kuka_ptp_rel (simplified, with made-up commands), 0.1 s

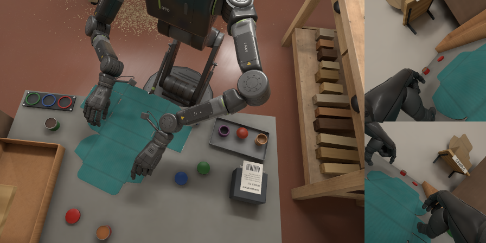R joints 31 25 -44 110 -9 -61 50, 555 -94 52, 51 6 -86, 86 10 51, 35, tips 15 21 124, 21 71 125, 4 72 125, -12 72 122, -27 74 109. L joints 91 35 -115 87 12 -40 95, 658 156 59, 43 -3 -90, -89 17 -43, 45, tips 16 -6 122, 15 -90 126, 6 -44 74, -10 -40 67, -21 -39 60. Torso joints 282. Base. Camera 776 341 1009, -36 -13 -92, -44 89 4

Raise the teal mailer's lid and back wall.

R: PTP_REL {A1 -0.83, A2 0.33, A3 -0.37, A4 1.41, A5 -0.26, A6 -0.17, A7 -0.05}
R: GRIP(34.3)
L: PTP_REL {A1 2.32, A2 -1.82, A3 -4.01, A4 -2.68, A5 7.17, A6 4.16, A7 -3.77}
L: GRIP(31.3)
L: SET_thumb({thumb_x 0.6, thumb_y -3.2, thumb_z -2.7})
L: SET_index({index_x 0.4, index_y 3.5, index_z -5.1})
